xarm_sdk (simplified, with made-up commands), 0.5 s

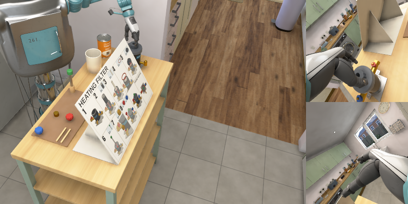R 415 -378 526, 66 75 -6, 75 -65 14, 96, tips 15 -12 123, 21 106 124, 4 106 125. L 384 407 182, 1 -6 -100, -99 -11 0, 40, tips 16 -9 124, 15 -84 125, 6 -43 72. Base. Camera 1568 -367 1126, -55 45 -70, 57 82 8
right.set_servo_cartesian([414.6, -378.2, 525.9, 111.3, -81.1, 117.8])
right.set_gripper_position(850)
right.move_thumb(15.0, -12.0, 123.1)
right.move_index(21.2, 105.6, 124.2)
right.move_middle(4.0, 106.3, 125.3)
left.set_servo_cartesian([383.9, 407.4, 181.7, -179.9, -3.5, -83.8])
left.set_gripper_position(357)
left.move_thumb(16.2, -8.5, 124.5)
left.move_index(14.8, -84.4, 125.4)
left.move_middle(6.5, -43.3, 72.1)
base.move(0.0, 0.0, 0.0)

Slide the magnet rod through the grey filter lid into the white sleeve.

right.set_servo_cartesian([414.9, -378.3, 525.8, 111.3, -81.1, 117.7])
left.set_servo_cartesian([395.1, 286.1, 195.5, -181.6, -20.2, -88.6])
left.set_gripper_position(252)
left.move_thumb(15.1, -16.3, 124.5)
left.move_index(14.8, -75.7, 125.5)
left.move_middle(5.7, -43.9, 73.9)
